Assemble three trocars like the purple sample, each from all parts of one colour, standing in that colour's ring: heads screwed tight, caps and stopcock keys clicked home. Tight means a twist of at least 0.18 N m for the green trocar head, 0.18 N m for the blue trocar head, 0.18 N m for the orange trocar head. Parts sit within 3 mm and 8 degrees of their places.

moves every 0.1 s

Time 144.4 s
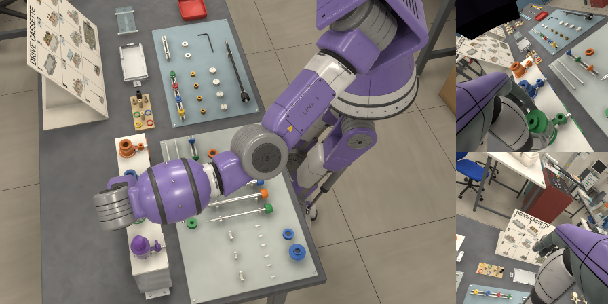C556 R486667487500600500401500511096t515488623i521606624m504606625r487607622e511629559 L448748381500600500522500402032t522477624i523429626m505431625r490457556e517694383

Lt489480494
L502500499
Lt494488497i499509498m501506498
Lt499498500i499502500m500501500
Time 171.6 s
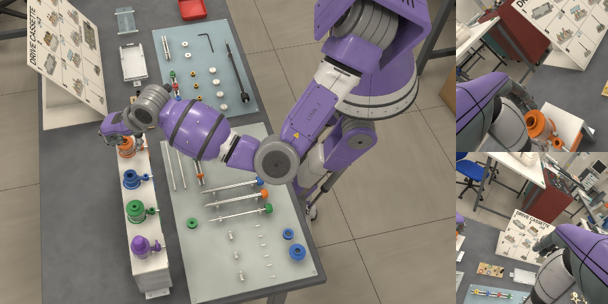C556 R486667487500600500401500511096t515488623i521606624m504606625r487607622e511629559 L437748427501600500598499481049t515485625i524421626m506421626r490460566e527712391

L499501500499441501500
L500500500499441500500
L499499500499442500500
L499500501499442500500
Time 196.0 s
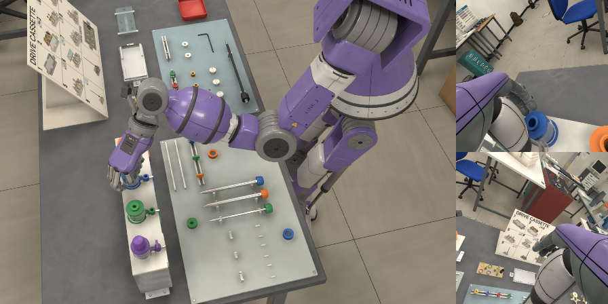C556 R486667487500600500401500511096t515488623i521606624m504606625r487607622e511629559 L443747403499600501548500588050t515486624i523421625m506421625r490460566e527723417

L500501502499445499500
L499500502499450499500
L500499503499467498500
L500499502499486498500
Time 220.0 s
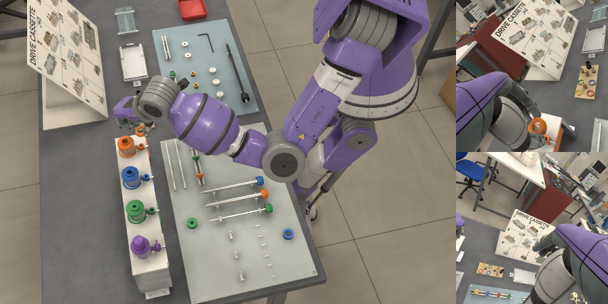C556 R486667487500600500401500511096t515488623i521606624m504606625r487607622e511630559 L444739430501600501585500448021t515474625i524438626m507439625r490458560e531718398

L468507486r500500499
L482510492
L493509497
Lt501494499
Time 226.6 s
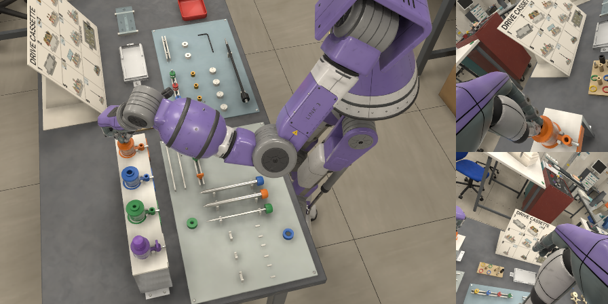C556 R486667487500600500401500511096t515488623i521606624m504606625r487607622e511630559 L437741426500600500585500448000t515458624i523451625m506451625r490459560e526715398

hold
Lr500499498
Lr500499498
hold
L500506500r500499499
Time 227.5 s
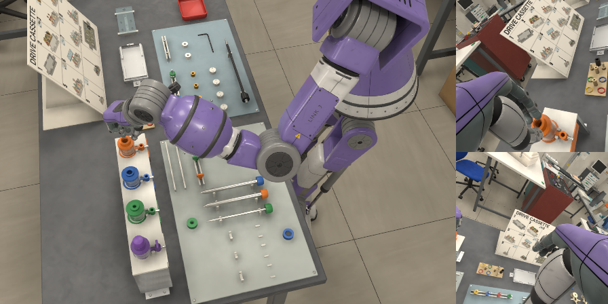C556 R486667487500600500401500511096t515488623i521606624m504606625r487607622e511630559 L444735425500600499585500448021t515471624i525436626m507434626r490459562e528716396

L556494484i499488500m499489500r500501505
L556506479i499494499
L548520472
L539529466
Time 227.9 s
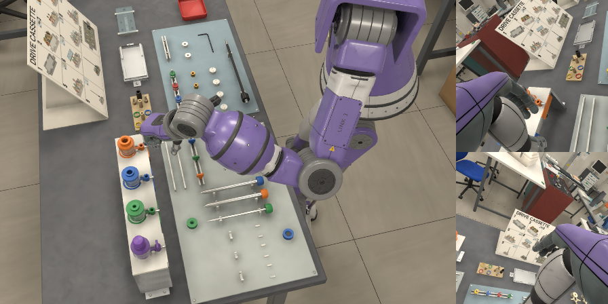C556 R486667487500600500401500511096t515488623i521606624m504606625r487607622e511629559 L466739415499600499585500448037t515479624i523428625m506427626r490460566e549719387

L529537461e546503491
L522541458
L518545458
L516545460
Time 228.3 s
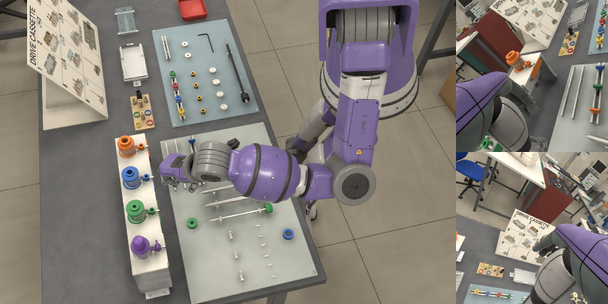C556 R486667487500600500401500511096t515488623i521606624m504606625r487607622e511630559 L475756399500600500585500448037t515480624i523427625m506427626r490460566e565720384

L514548467
L511550475
L507544486
L503532494
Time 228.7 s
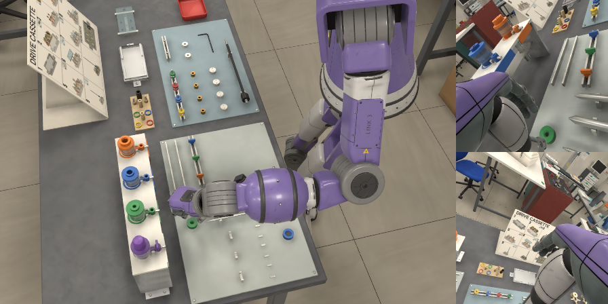C556 R486667487500600500401500511096t515488623i521606624m504606625r487607622e511630559 L479774390500600500585500448037t515480624i523427625m506427626r490460566e570720385

L501518499
hold
hold
L500500500
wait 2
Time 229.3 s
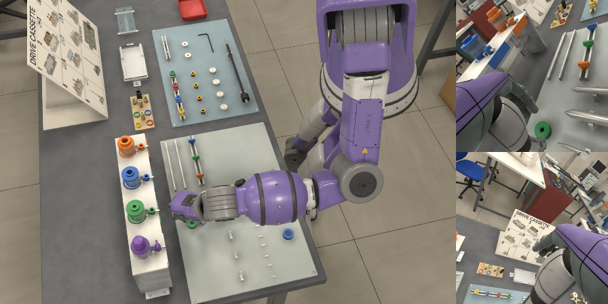C556 R486667487500600500401500511096t515488623i521606624m504606625r487607622e511629559 L479777390500600499585500448037t515480624i523427625m506427626r490460566e570721386

hold
L500507500e499504506
L500513500e497505507
L500516501
L499514500
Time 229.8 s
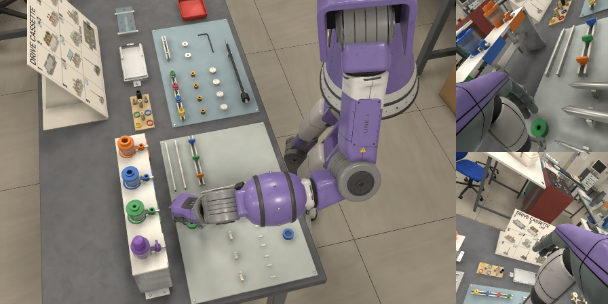C556 R486667487500600500401500511096t515488623i521606624m504606625r487607622e511630559 L479781390500600500585500448037t515480624i523427625m506427626r490460566e569723388

L500509500
hold
hold
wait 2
Lt500495500i500504500m500505500
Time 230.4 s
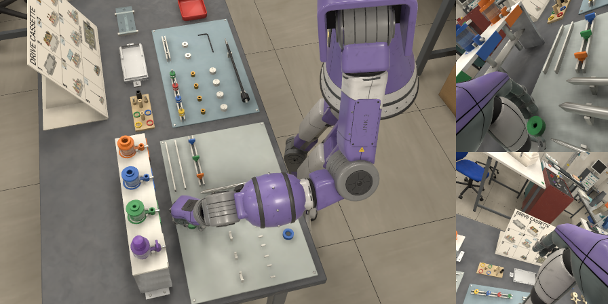C556 R486667487500600500401500511096t515488623i521606624m504606625r487607622e511630559 L479783390500600499585500448037t515480624i523427625m506427625r490460566e569723389

hold
Lt500495500i500504500m500505500
Lt500496500i500504500m500505500
Lt500497500i500504500m500505500
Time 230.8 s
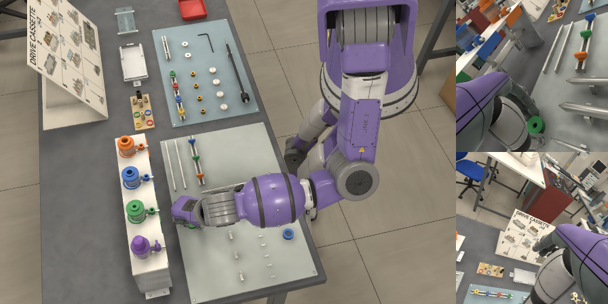C556 R486667487500600500401500511096t515488623i521606624m504606625r487607622e511630559 L479783390500600499585500448026t515474624i523432625m506434625r490460566e569723389

Lt500496500i500504500m500505500
Lt500496500i500504500m500505500
Lt500501500i500504500m500500499
Lt500496499i500501500m500502499
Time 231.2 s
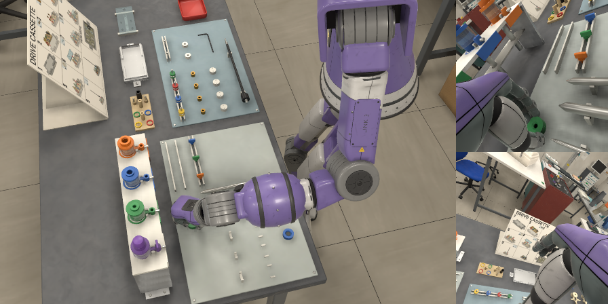C556 R486667487500600500401500511096t515488623i521606624m504606625r487607622e511630559 L479783390500600499585500448022t515474625i524436625m506437626r490460566e569723389

Lt500493498m500503498r500500497
L500496500m500503499
L500487500i500502499m500503499r500500497
L499473500r500500497
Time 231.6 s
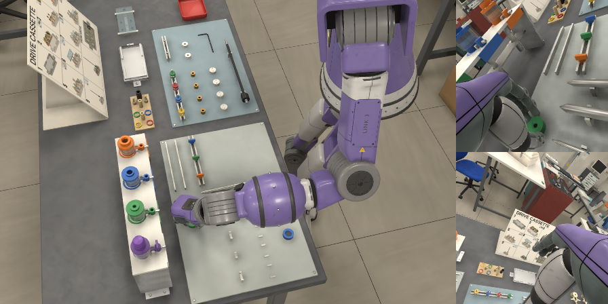C556 R486667487500600500401500511096t515488623i521606624m504606625r487607622e511630559 L479781390500600499585500448021t515472624i524435625m506437625r490460563e569723388

L498459500
L496447499
L494439498r500499498
L489439497
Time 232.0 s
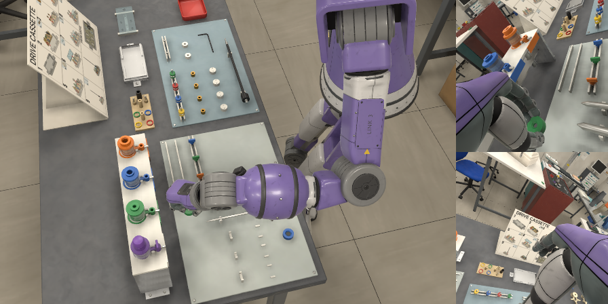C556 R486667487500600500401500511096t515488623i521606624m504606625r487607622e511630559 L477761389500600499585500448021t515472624i524436625m506437625r490460560e569718382

L483440496e476485484
L471449492
L457464488
L450482485
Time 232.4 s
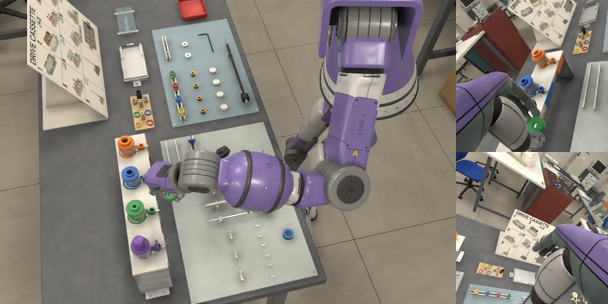C556 R486667487500600500401500511096t515488623i521606624m504606625r487607622e511629559 L466741386500600499585499448021t515472624i524436625m506437625r490459559e556711376

L450494484
L459503487
L474509492
L487509496
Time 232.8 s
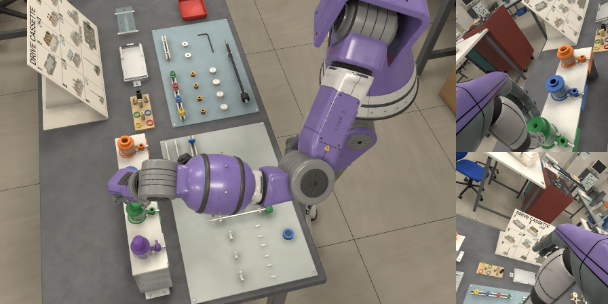C556 R486667487500600500401500511096t515488623i521606624m504606625r487607622e511629559 L450740381501600500585499448021t515472624i524436625m506437625r490459559e539706377

hold
hold
hold
hold
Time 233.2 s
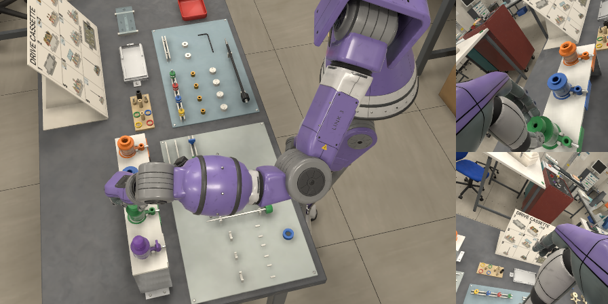C556 R486667487500600500401500511096t515488623i521606624m504606625r487607622e511629559 L448742381500600499585500448021t515472624i524436625m506437625r490459559e539706377

hold
L499501500t501494499i499503499r500499499
L499502501
L499505501
L500507500
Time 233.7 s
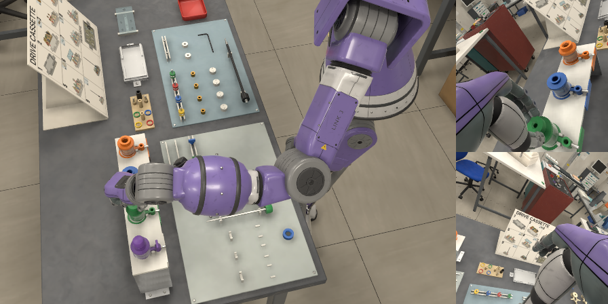C556 R486667487500600500401500511096t515488623i521606624m504606625r487607622e511629559 L448743381500600500585500448021t516472624i524436625m506437625r490458558e538707378

hold
L500502500
hold
L500501500
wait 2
Lt500497500i500501500m500501500
Lt500501500i500501500m500501500
Li500499500m500499500
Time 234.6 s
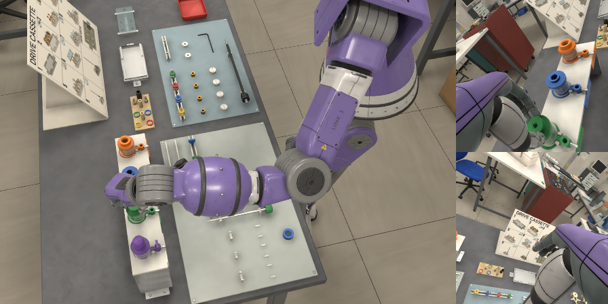C556 R486667487500600500401500511096t515488623i521606624m504606625r487607622e511629559 L448744381500600499585500448022t516473625i524436625m506437625r490458558e538707378

Lt500502500i500498500m500498500
Lt500502500i500497500m500497500
Lt500503500i500497500m500497500
Lt500505500i500495500m500492500r500501503
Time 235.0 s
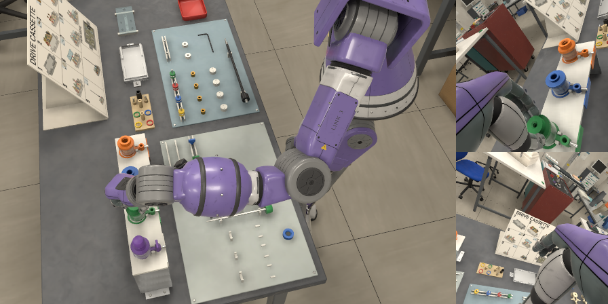C556 R486667487500600500401500511096t515488623i521606624m504606625r487607622e511629559 L448744381500600499585500448026t515475624i524433625m506435625r490458558e539707378

Li500495500r500501505
Lt500502500r500501505
Lr500501504
L500496500
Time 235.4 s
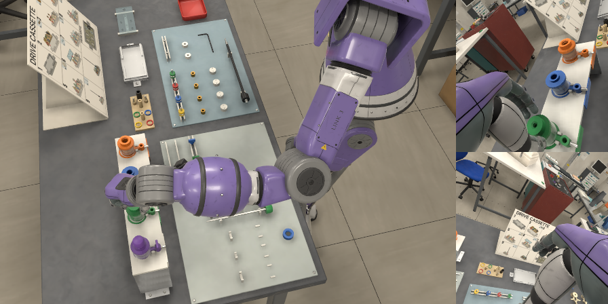C556 R486667487500600500401500511096t515488623i521606624m504606625r487607622e511629559 L448744381500600499585500448037t515479624i524428625m506427625r490459564e538707378

L500490500r500500502
L500487500r500500501
hold
hold
